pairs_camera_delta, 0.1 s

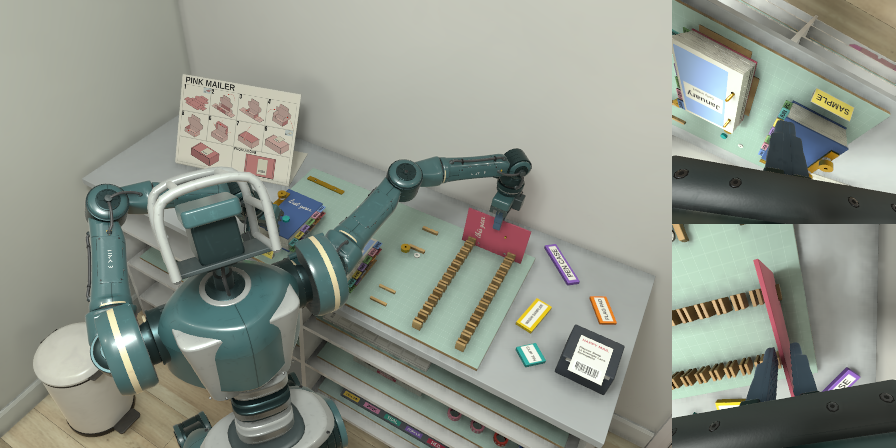R 455 -3 1608, -2 72 69, 54 -58 61, 16. L -165 20 1552, 31 47 83, -90 -12 41, 0. Base. Camera 1233, 1 -72 -69

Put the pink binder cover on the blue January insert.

R: position x=+0 y=+0 z=+0 rotation rx=-0.3 ry=+0.3 rz=-0.3 grip=-16 | L: position x=+0 y=+0 z=+0 | base forward=+0 left=+0 turn_left=+0.0
